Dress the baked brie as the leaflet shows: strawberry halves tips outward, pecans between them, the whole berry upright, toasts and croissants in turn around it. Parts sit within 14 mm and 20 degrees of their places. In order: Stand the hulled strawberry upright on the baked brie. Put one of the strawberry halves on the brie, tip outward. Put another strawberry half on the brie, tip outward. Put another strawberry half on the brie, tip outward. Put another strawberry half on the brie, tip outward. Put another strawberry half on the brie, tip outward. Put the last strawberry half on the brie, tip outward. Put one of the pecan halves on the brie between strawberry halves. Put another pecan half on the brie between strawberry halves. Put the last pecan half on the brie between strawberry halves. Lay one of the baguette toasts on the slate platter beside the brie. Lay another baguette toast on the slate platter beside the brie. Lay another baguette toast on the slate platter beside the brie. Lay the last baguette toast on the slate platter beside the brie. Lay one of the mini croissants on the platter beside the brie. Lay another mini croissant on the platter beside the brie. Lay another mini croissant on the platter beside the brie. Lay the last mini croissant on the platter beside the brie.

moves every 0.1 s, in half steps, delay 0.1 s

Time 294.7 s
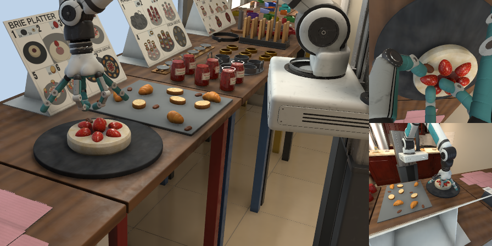C524 R441614534513597480536476410028t500478632i612464630m513518632r487518632l387463629e514495531

R516480575508536495500t500501500i501499499l501500501
R516490582508536495500t500501500
R516496582509534497500t500501499i499500502m499499499r501499499l502500502
R517500580509534497500t500501500i500501500m500499500r500499500l500500499
R517502580509536497500i499500500
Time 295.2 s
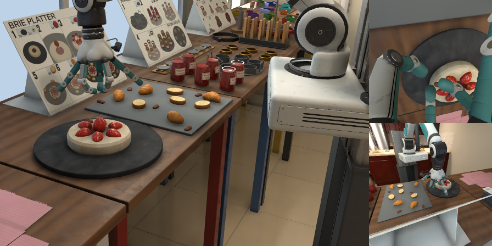C524 R444610554511598484504483402025t500479632i613463629m512517632r488517632l388463630e518492538

R516504582508536498500t500501500i499500501l500501500
R517502580510536499500i499500500m499499500r501499500l501500500
R517502580510536499500t500499500i504499496m500501500r500501500l496499496
R517500580508536498500t500501500i502500498m499499500r501499500l497499497
R516502582507536500500i498501501l497499497
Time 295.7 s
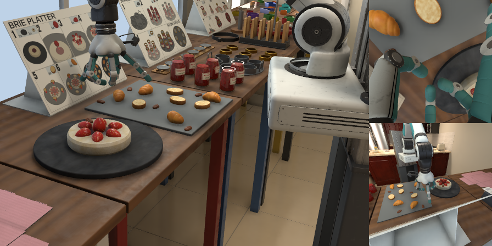C524 R448611576508599488470491405025t500480632i610464631m512516632r488517632l393465634e521493546

R516502582507536500500i496501504l499500499
R517504580507536500500t500500501i502499498l494498495
R517502577507536500500l495498496
R516502579509536501500i503499497l496499497
R517502580509536501500i502499498l496499496
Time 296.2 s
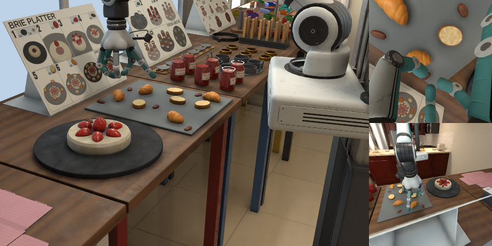C524 R452612598505600492440496420022t500480633i609464633m511515632r489516632l390464632e522496555

R517504580506536502500
R517504577506536502500i504499496l497499497
R515508569506536502500
R513508558506536502500
R511512543506536502500i503499498
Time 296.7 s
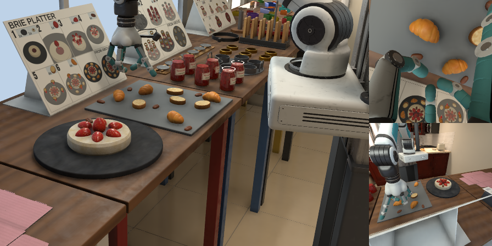C524 R456614619502600497417500445022t500480633i610464632m511515632r489516632l389464631e524501564

R508512529508534503500
R504508512505522503500i503499497
hold
hold
hold
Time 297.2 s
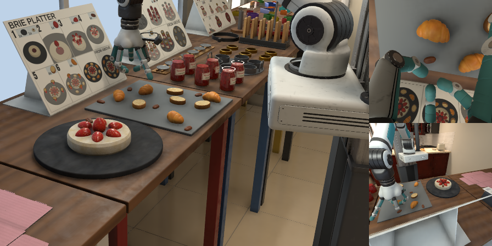C524 R457616624500600500407500463022t500480633i613463629m511515632r489516632l389464631e525503567

hold
hold
R500496496
hold
R502498497
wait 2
R503514499t500498500m502502501r498502501
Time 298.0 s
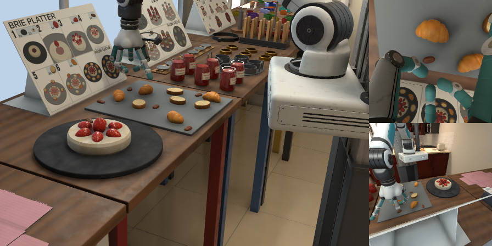C524 R457616624500600500407500462022t500480633i613463629m511515632r489516632l389464631e525503567

R503534499500498500500
R503552499
R501558498500498500500
R502552497m500501500
R502540497
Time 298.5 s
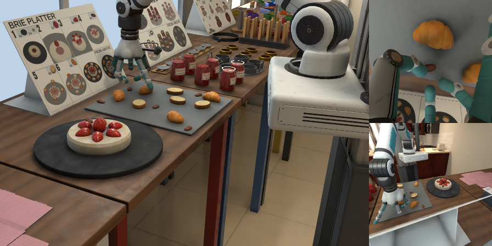C524 R457627624500600500408500461027t500479633i613463629m513517633r487517633l389464631e522508569

R503526499
R503516499
hold
R501502498
Rt500502500m499499500r501499500
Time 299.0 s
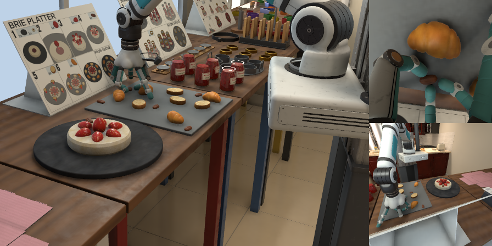C524 R457633624500600500408500461027t500479632i613463629m512517633r487517633l389464631e521512570

Rt500505500m497496500r503496500
hold
Rt500504500m497496500r503496500
Rt500504500m497496500r503496500
Rt500504501
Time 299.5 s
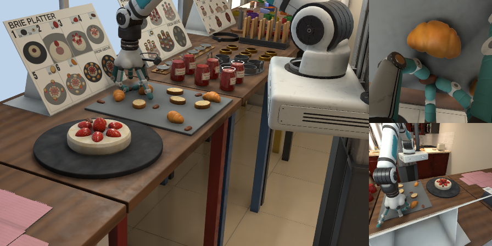C524 R457633624500600500408500461016t500484632i613463629m509513632r490513632l389464631e521512570

Rt500500501m498496501r500500501
Rt500500499i499500500m500500499r500499500
Rt500501499i496501503m500499499r501499499l501500500
Rt500502499i494502505m500499499r502498499l502500501
Ri497501503r501499499l502500502
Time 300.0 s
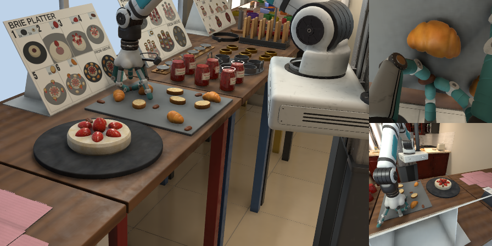C524 R457633624500600500408500461013t500485632i611464630m508511632r491512632l390464632e521512570

Ri497501503
Ri497501503l499500499
R504498498i495502504m499499499r501498499
R504482498500502500500
R502462494500508500500
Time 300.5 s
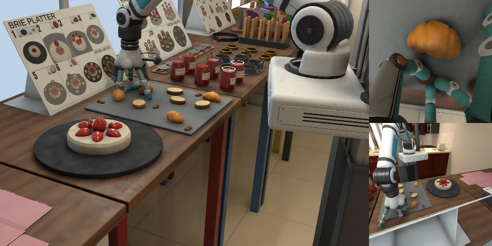C524 R457633623500600500408500461013t500486632i607465634m508511632r491512632l395466636e521512570

R497440479501518498500
R491432459502530497500
R484440435502534497500
R484458418499536497500
R480474409499536497500
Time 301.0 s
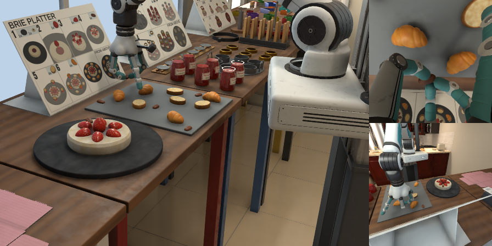C524 R454619613502600501401502483012t500486632i604466636m508511632r491512633l396466637e523502563

R480482406500534496500
R480486406500534496500
R481490404501536498500
R481490404501536498500
R480490406501534498500
